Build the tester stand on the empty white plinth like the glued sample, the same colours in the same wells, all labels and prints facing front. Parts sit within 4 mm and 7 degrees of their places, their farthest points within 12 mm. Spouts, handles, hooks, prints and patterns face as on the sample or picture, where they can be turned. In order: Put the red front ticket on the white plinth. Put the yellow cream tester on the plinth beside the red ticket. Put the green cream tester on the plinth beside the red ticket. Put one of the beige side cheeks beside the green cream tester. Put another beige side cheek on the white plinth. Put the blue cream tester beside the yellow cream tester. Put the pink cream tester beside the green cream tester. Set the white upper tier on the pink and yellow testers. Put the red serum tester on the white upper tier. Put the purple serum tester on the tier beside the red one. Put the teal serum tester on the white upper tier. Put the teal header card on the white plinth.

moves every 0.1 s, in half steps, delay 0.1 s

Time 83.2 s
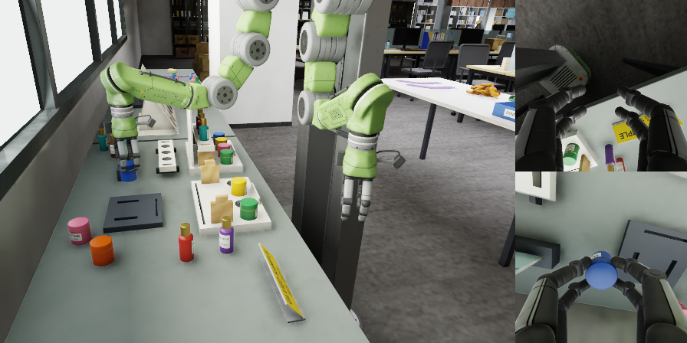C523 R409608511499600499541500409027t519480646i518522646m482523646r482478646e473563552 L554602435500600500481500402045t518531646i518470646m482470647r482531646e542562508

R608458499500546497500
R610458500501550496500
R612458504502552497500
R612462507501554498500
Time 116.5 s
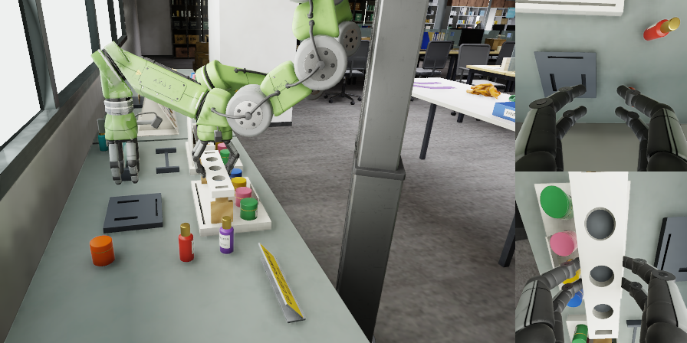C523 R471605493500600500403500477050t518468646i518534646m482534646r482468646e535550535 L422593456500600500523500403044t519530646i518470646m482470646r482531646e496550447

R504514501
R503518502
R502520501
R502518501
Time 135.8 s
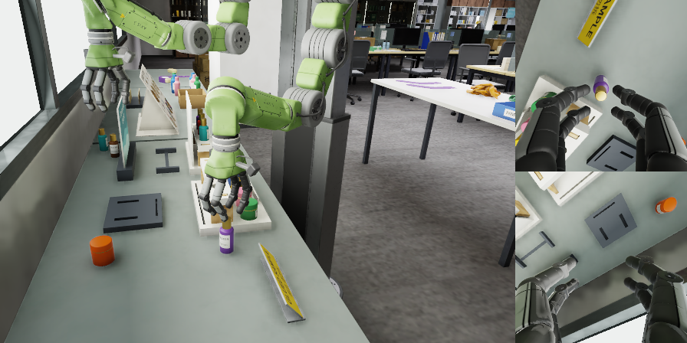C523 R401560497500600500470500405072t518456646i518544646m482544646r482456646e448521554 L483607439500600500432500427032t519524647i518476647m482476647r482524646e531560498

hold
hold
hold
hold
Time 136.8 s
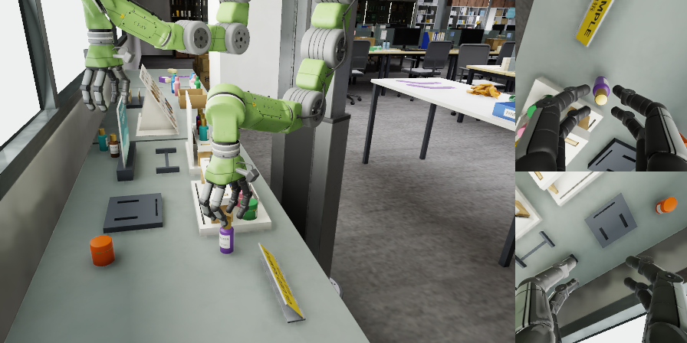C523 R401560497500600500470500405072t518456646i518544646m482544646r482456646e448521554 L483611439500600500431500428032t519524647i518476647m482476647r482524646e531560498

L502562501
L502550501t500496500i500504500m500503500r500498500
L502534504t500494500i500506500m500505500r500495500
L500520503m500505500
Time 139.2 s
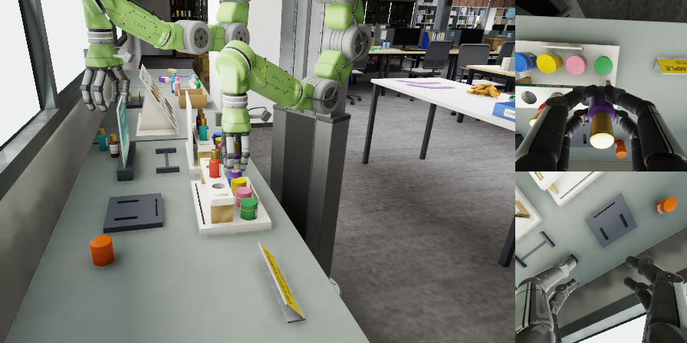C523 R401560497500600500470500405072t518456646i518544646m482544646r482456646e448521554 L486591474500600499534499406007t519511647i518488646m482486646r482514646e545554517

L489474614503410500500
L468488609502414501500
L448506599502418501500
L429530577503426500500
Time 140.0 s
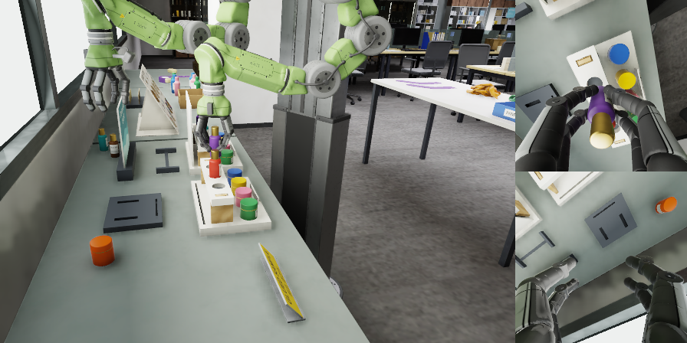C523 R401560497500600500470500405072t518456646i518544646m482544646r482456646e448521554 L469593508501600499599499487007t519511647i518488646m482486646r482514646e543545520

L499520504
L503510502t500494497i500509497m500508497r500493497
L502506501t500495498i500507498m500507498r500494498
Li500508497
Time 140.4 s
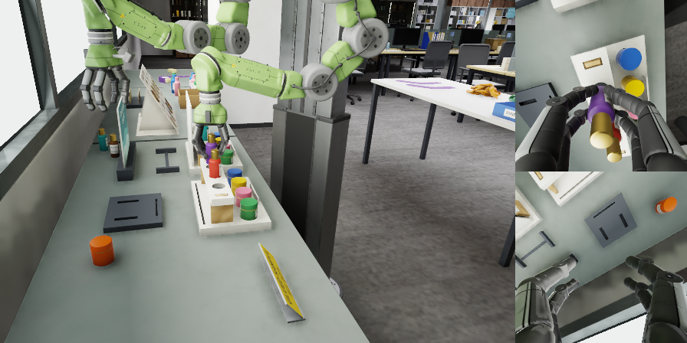C523 R401560497500600500470500405072t518456646i518544646m482544646r482456646e448521554 L467598509500600499600500494007t519511647i518488647m482486646r482514646e542547520

hold
hold
hold
L503504502502500501500
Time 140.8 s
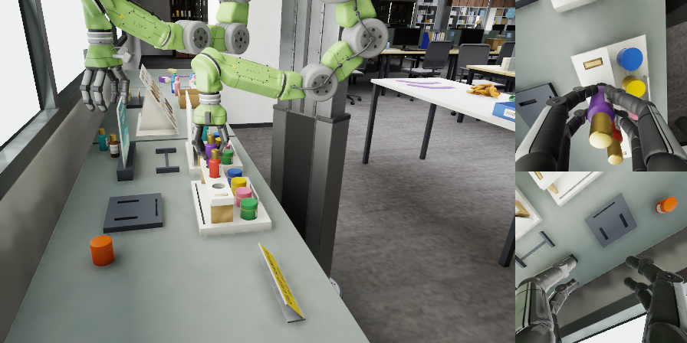C523 R401560497500600500470500405072t518456646i518544646m482544646r482456646e448521554 L467599509500600500600500494007t519511647i518488647m482486647r482514646e542547520

L503510502
L503518502
L502520501
L502518501
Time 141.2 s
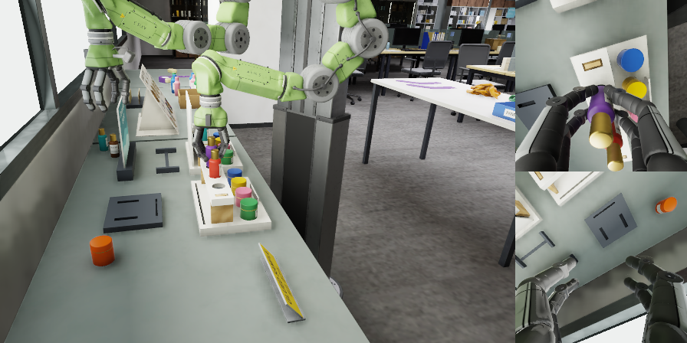C523 R401560497500600500470500405072t518456646i518544646m482544646r482456646e448521554 L467601510500600500600500494007t519511647i518488647m482486647r482514646e543548520

L502516501
hold
hold
Li500509497m500508497
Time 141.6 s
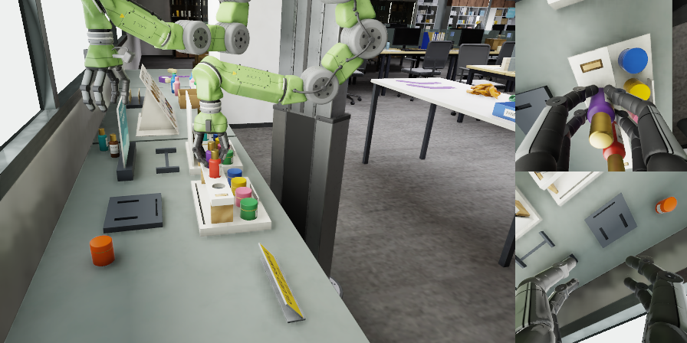C523 R401560497500600500470500405072t518456646i518544646m482544646r482456646e448521554 L467604510500600500600500494007t519511647i518488647m482486647r482514646e543549520

Li500508497m500507497r500494498
hold
Lt499499498i500504498m500504498r500497498
Lt499505499i500497499m500498499r500502499
Lt500509500i500492500m500494500r500505500
L502500501i500491501m500493501r500505501
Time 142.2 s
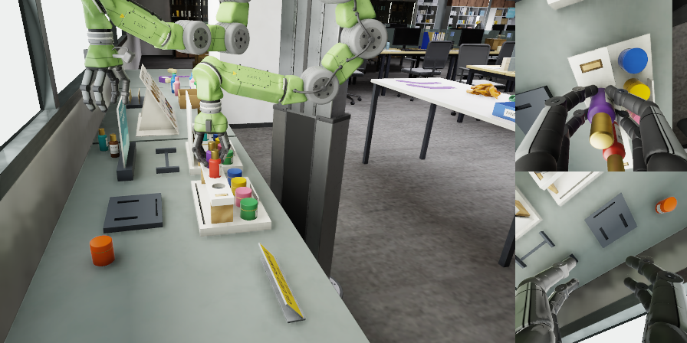C523 R401560497500600500470500405072t518456646i518544646m482544646r482456646e448521554 L467605510500600500600500494014t518516646i518486646m482484646r482517646e543549520

Lt500506500i500492500m500494501r500505501
Lt500502500i500496500r500502501
Li500499500m500499500r500501500
Li500501500
Lm500501500
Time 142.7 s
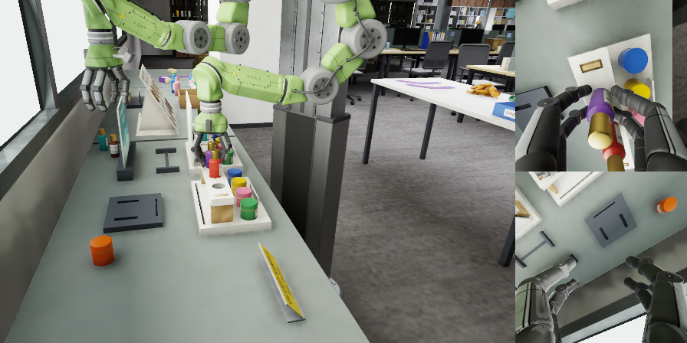C523 R401560497500600500470500405072t518456646i518544646m482544646r482456646e448521554 L467605510500600500600500494026t519521647i518479647m482479647r482521647e543549520

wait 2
R491502516t500506500i500494500m500494500r500506500 L502480501t500503500i500497500m500497500r500503500
R476506535t500512500i500488500m500489500r500511500 L502456501
R458514559500502500500t500512500i500488500m500488500r500512500 L502426501i500497500r500503500
R443518575500506500500t500512500i500488500m500488500r500512500 L503408500
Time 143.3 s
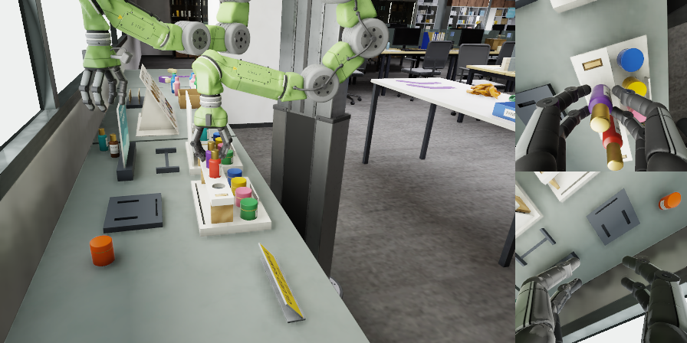C523 R397561502500600500470500405056t518464646i518536646m482537646r482463646e448522555 L467599509500600500600500494031t519523647i518477647m482477647r482523647e543547520

R435522586500506500500 L508414483
R434522588500506500500t500507499i500489498m500489498r500511498 L516434462
R437524590500508500500t500500501i500499500m500499500r500501500 L529460432
R440524590500508503500t500501500i500498500m500498500r500502500 L539478409e509480494
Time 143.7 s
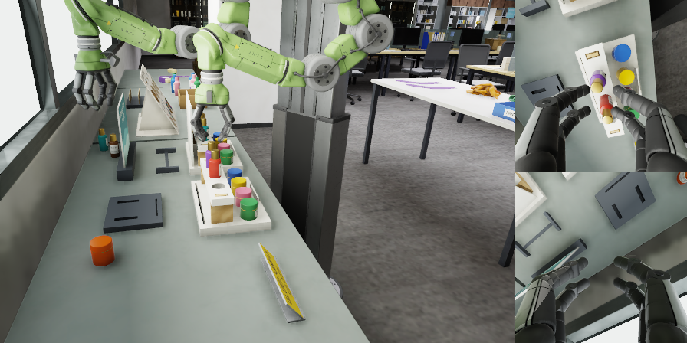C523 R383566519501600499466499406034t518475646i518525645m482525646r482475646e443525563 L469583504499600500600501494032t519524647i518476647m482476647r482524647e542540519

R446528592500508503500t500512496i500483495m500483495r500517495e485510536 L545496397e506494495
R452530594502508501500t500502500i500500501m500499501r500501501 L547506395
R459532597502510501500t500505500i500493499m500493499r500507499 L548516396
R460530600502510501500t500495503i500507503m500507503r500493503 L549522399
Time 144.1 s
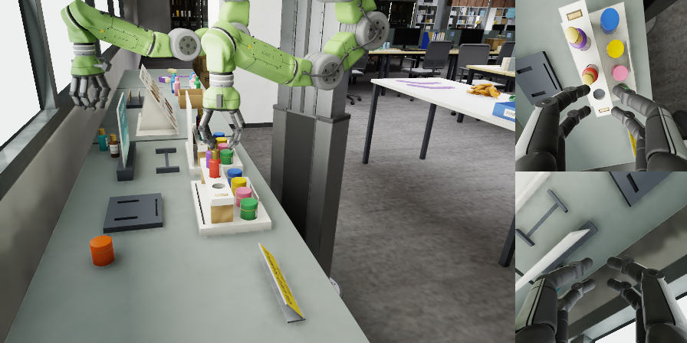C523 R372573539501600499460500408023t518480645i518519645m482518645r482482645e440528571 L478582483499600501600501494032t519524647i518476647m482476647r482524647e544539518

R464530601500508500500t500497501r500495501 L549524402
R465524604502508501500 L549526402
R466520605500510503500 L553528403
R467520603502508501500 L556530402
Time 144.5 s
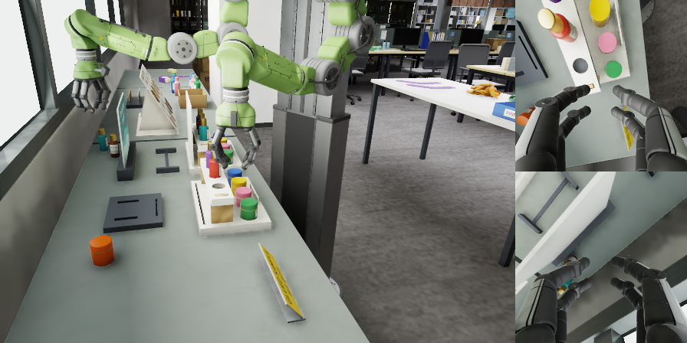C523 R364579560501600499454500411031t518476647i518523647m482523647r482477646e437532579 L488587462499600501600501494032t519524647i518476647m482476647r482524647e542542514

R467518603502508501500i500501500m500501500e488502519 L561530406e489526464
R467518603502508501500 L561530409
R467522603500508500500 L560532417
R467526603500506500500 L554534425497500498500
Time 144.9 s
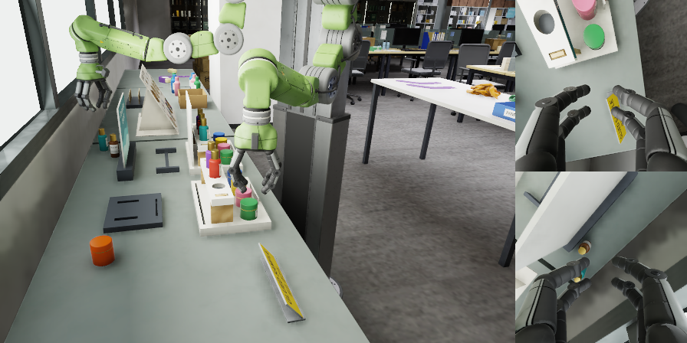C523 R356583582501600499449500414032t518476646i518524647m482524647r482476646e433532587 L500594443499600501600501494032t519524647i518476647m482476647r482524647e540547507

R469540597502504501500 L540534447
R473554590 L524530468
R479568572500502503500 L514524485
R485572554 L506518495
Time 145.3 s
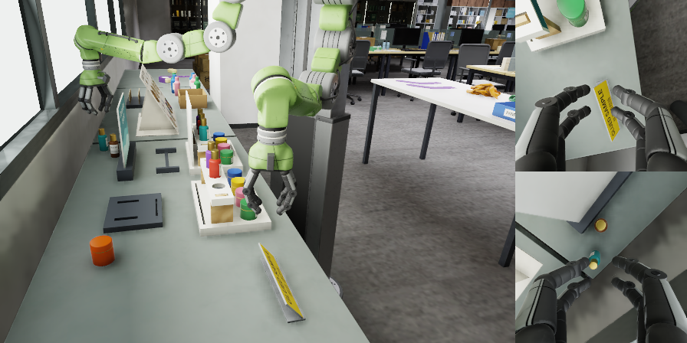C523 R349593602501600499447500415032t518476646i518524647m482524647r482476646e426533595 L507600433500600501600500494032t519524647i518476647m482476647r482524647e540549502

R492562531 L504510498
R498544513 L503506500
R502528501
R504516498
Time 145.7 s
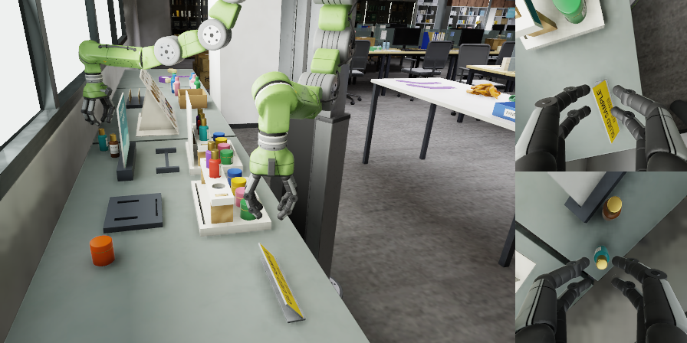C523 R347606608500600499446499416032t518476646i518524647m482524647r482476646e423536598 L507603433501600500600499494032t519524647i518476647m482476647r482524647e540550502

R504508498502500501500
R503504500
R501500498
hold
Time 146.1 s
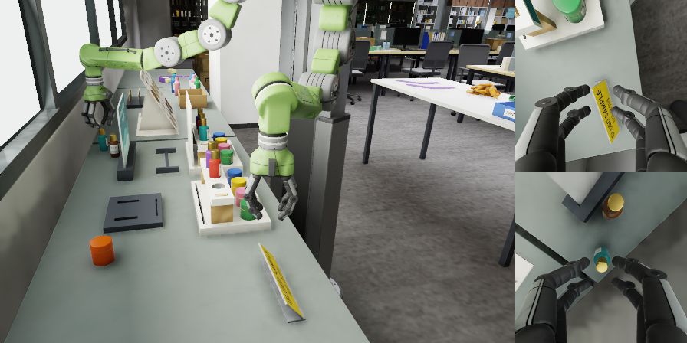C523 R347607608500600500446500416032t518476646i518524647m482524647r482476646e423537598 L507603433501600500600499494032t519524647i518476647m482476647r482524647e540550502

R503498500
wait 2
R503498500
R504498498 L503500500
hold
R504498498
hold
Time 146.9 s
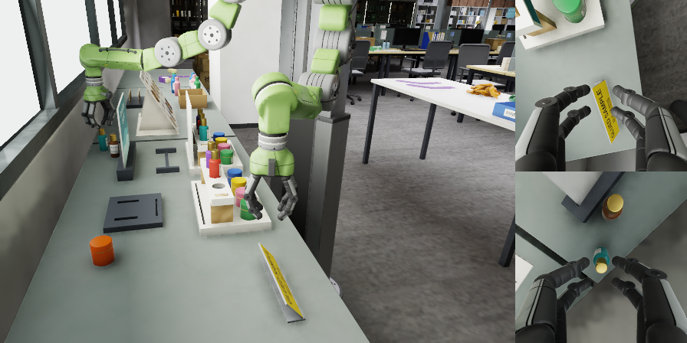C523 R347607607500600500446500416032t518476646i518524647m482524647r482476646e424537598 L507603433501600500600499494032t519524647i518476647m482476647r482524647e540550502

hold
hold
R503514500
R503534500
R503556500
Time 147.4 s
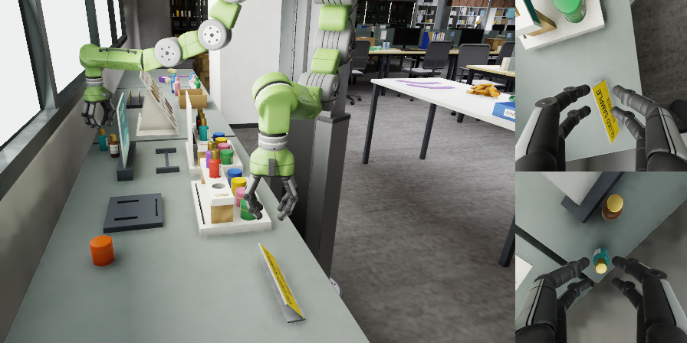C523 R347608607500600500446500416032t518476646i518524647m482524647r482476646e424537598 L507603433501600500600499494032t519524647i518476647m482476647r482524647e540550502

R502566501
R504562501
R503550500t500502500i500497500m500497500r500502500
R503534500t500505500i500495500m500494500r500505500
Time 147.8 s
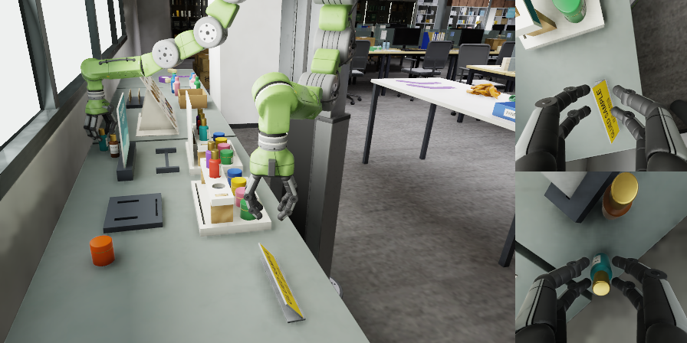C523 R347621607501600500446500416032t518476646i518524647m482524647r482476646e421538598 L507603433501600500600499494032t519524647i518476647m482476647r482524647e540550502

R503520500i500495500
R503508500t500505500i500495500m500494500r500505500
Rt500505500i500495500m500494500r500505500
Rt500505500i500495500m500494500r500505500
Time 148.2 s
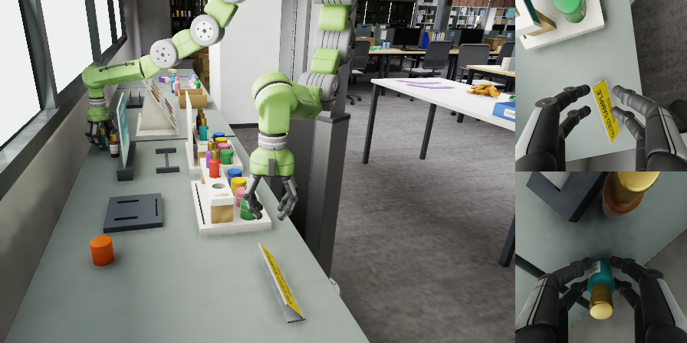C523 R347627607500600500446500416022t518481646i518519647m482518647r482481646e420538598 L507603433501600500600499494032t519524647i518476647m482476647r482524647e540550502

Rt500505500i500495500m500494500r500505500
Rt500502500i500495500m500499499r500505500
Rt500499500i500495500r500500499
R503496500t500502499i500497499m500494498r500503499
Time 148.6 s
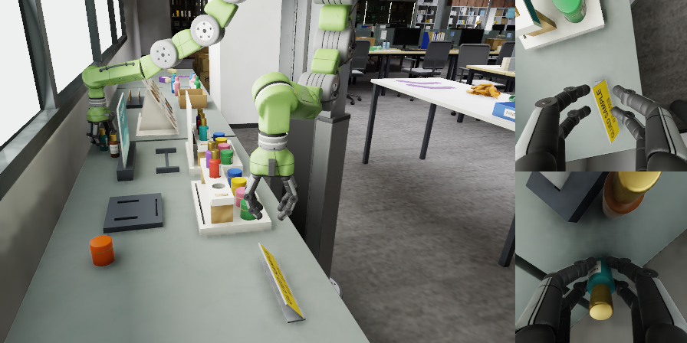C523 R347627607500600500446500416012t518486647i518514647m482515648r482484647e420538598 L507603433501600500600499494032t519524647i518476647m482476647r482524647e540550502

R503480500t500507498i500493497m500488497r500508497e507506498
R505460494t500508497i500493496m500488496r500510496e514508495
R507438470i500492496e524512485
R511424446500502500500m500489496r500510497
